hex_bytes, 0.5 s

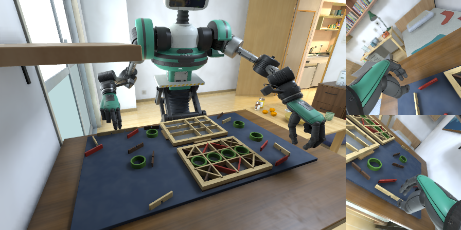R -242 333 656, 3 100 -8, 32 -8 -94, 18, tips 15 30 124, 24 64 125, 7 64 125, -10 41 66, -22 39 60. L 408 301 462, 4 100 -8, -51 8 86, 19, tips 15 -30 124, 23 -63 125, 6 -64 125, -10 -40 66, -21 -39 59. Base. Camera 384, 0 40 92, 100 1 0

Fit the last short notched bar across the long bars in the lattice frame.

7FD7F38F1800800800E177FF8367FF8007CC8008007B2800800800800800800800800800800800800800CCD800800800800800800800800800800800800800800800800800800
